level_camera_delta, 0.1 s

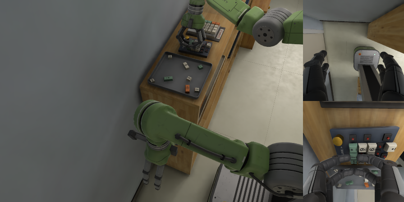R 97 716 772, -15 95 -27, 91 3 -41, 12, tips 18 -13 131, 18 15 131, -18 6 130, -18 -7 130. L -32 686 248, 0 100 0, 43 0 90, 126, tips 18 74 147, 18 -74 147, -18 -74 147, -18 74 147. Base. Camera 749, -8 82 56, 100 9 0

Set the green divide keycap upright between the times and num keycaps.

R500500500500500500488t500501499i500498499m500499499r500501500 L500500500 B500500500
